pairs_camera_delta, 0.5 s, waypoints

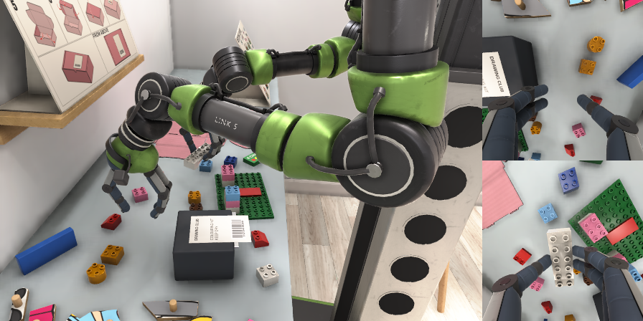R -101 -24 894, -9 85 51, 88 31 -36, 27, tips 0 -23 145, 12 21 146, -12 21 146. L -194 88 682, -2 86 51, -100 -6 6, 44, tips 0 31 145, 12 -30 146, -12 -30 146. Base. Camera 1281, 3 -86 -50

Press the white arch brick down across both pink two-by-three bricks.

R: position x=+74 y=+15 z=-49 rotation rx=+1.4 ry=-27.4 rz=-19.4 grip=-17 thumb thumb_x=+0 thumb_y=+26 thumb_z=-11 index index_x=+0 index_y=-21 index_z=-8 middle middle_x=+0 middle_y=-22 middle_z=-9 | L: position x=-57 y=+38 z=-19 rotation rx=-0.2 ry=+4.3 rz=+3.3 grip=-1 thumb thumb_x=+0 thumb_y=-1 thumb_z=+0 index index_x=+0 index_y=+0 index_z=+0 middle middle_x=+0 middle_y=+0 middle_z=+0 | base forward=+0 left=+0 turn_left=+0.0
